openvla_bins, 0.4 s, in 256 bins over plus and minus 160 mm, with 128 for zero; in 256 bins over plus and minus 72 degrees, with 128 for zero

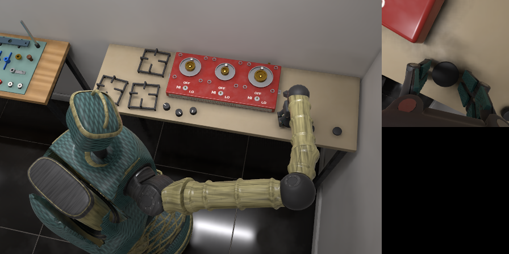R 448 -32 1773, 8 41 91, 100 -8 -5, 72. Base. Camera 2482, -8 -41 -91

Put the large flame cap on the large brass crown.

128 129 131 128 128 128 164 128 128 128
